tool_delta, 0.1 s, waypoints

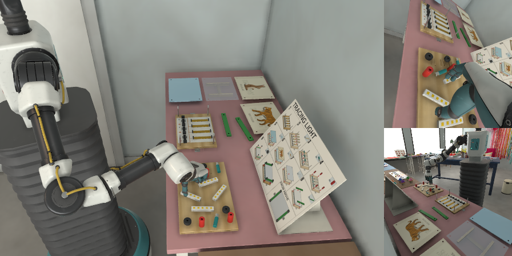R 2 837 720, 1 100 2, 45 -3 89, 71, tips 15 3 124, 24 87 125, 6 91 125, -10 40 66, -21 39 60. Base. Camera 906, 0 62 78, 100 -1 0

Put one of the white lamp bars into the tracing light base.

R497490520499500501471t500516500i500483500m500484500r500500500l500500500 B500500500
